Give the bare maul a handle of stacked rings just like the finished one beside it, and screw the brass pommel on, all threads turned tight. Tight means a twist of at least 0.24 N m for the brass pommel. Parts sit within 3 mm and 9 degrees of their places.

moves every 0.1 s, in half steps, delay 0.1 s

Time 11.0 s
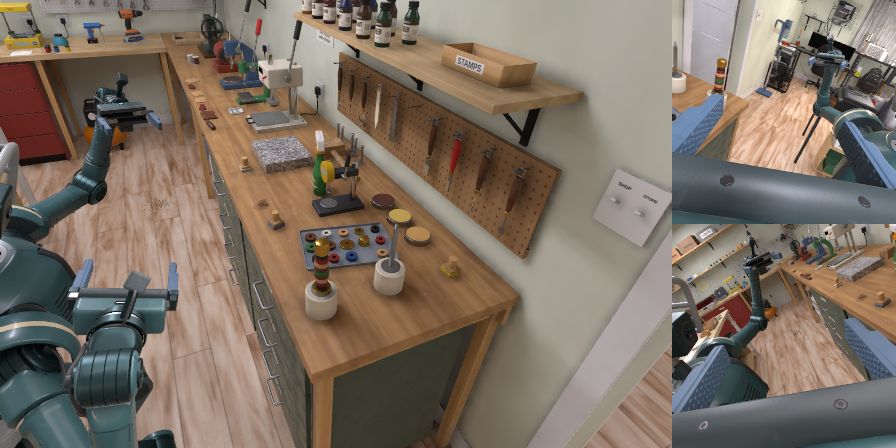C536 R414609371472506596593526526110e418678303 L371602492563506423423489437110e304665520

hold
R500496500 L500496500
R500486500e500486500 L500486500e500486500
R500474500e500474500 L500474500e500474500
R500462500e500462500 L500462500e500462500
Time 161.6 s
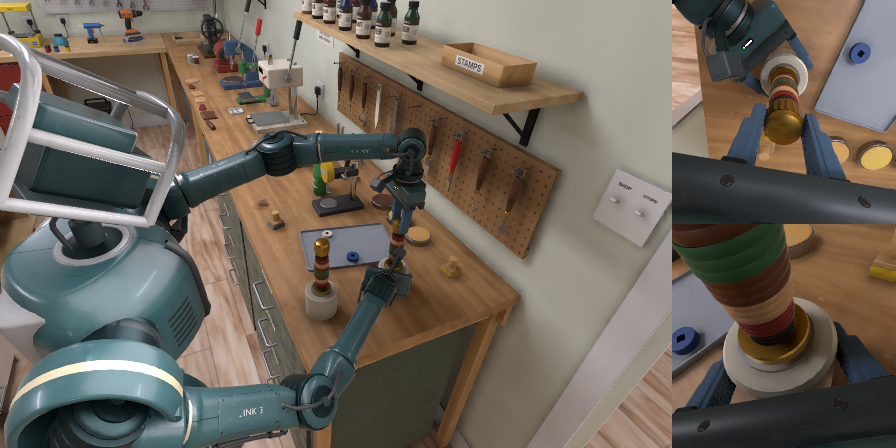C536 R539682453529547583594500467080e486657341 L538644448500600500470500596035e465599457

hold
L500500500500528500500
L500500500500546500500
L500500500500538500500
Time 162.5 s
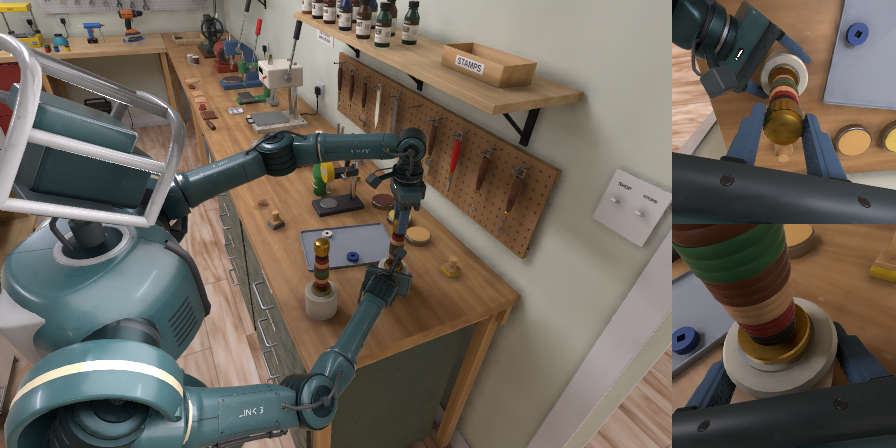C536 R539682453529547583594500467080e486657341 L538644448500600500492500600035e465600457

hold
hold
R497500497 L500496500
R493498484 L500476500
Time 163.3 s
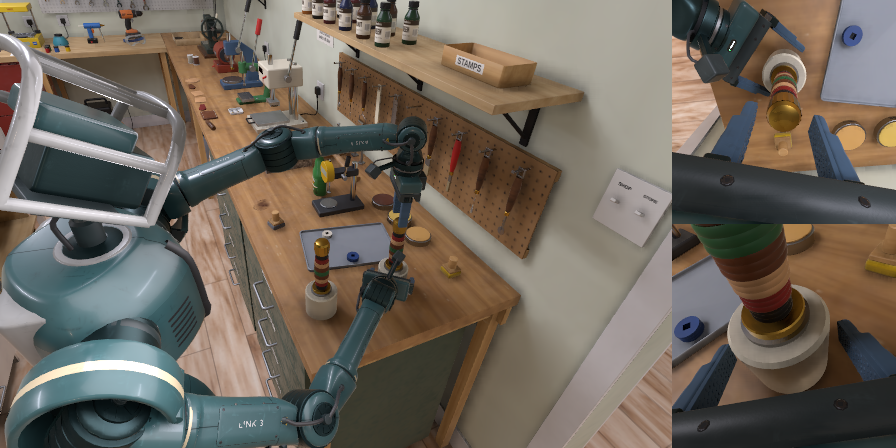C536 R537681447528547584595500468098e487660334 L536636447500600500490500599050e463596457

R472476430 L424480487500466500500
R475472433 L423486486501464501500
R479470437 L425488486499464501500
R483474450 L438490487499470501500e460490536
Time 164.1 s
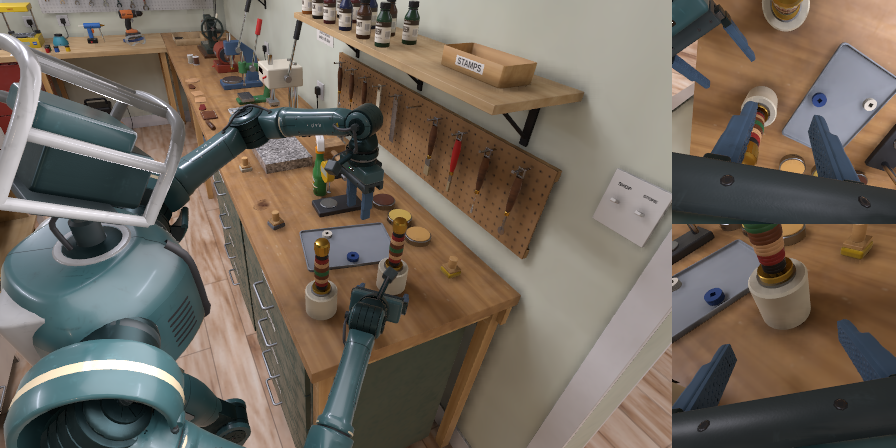C536 R529672424529547583595500468098e487667310 L511629442500600500452500588050e447592476

hold
hold
hold
hold
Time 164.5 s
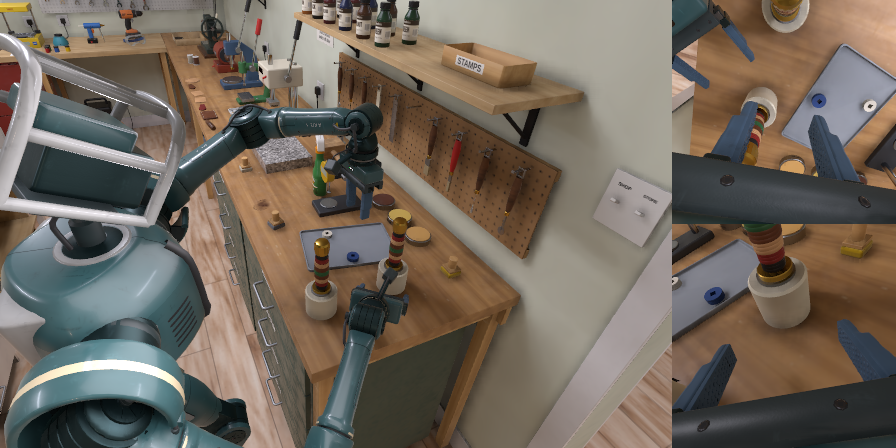C536 R529672424529547584595500468098e487667310 L511628442500600500452500588050e447592476

hold
hold
hold
hold
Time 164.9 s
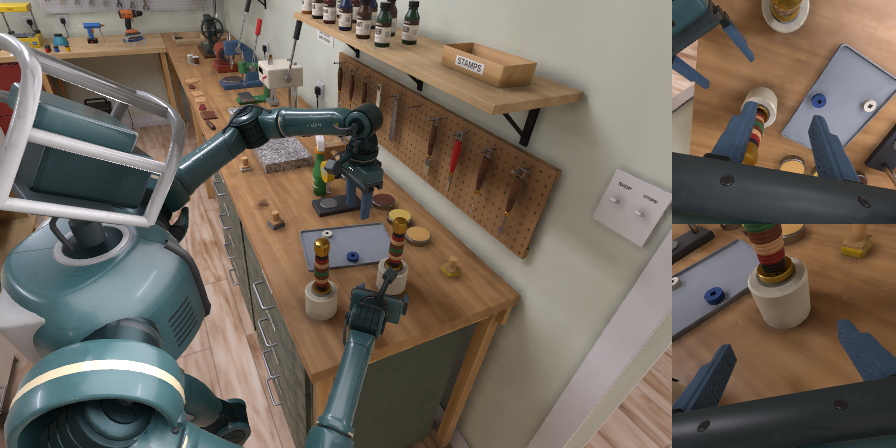C536 R529672424528547584595500468098e487667310 L511629442500600500452500588050e447592476

done
